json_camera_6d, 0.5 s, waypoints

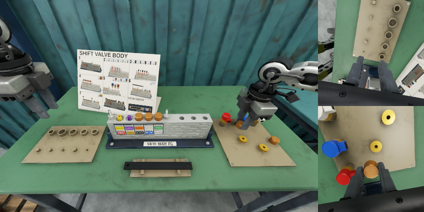R 313 64 464, 0 77 64, 1 64 -77, 28. L -326 11 362, 0 76 65, -1 -65 76, 30. Base. Head -8 40. Camera 441, 0 -77 -64
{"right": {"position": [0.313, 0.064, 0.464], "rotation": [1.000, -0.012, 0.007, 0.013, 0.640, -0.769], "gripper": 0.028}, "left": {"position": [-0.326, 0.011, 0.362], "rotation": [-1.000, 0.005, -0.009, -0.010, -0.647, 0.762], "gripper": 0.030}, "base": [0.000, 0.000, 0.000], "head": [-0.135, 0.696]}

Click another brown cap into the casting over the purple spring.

{"right": {"position": [0.126, 0.007, 0.423], "rotation": [1.000, -0.012, 0.008, 0.014, 0.639, -0.769], "gripper": 0.018}, "left": {"position": [-0.326, 0.011, 0.362], "rotation": [-1.000, 0.005, -0.009, -0.010, -0.648, 0.762], "gripper": 0.030}, "base": [0.000, 0.000, 0.000], "head": [-0.135, 0.696]}
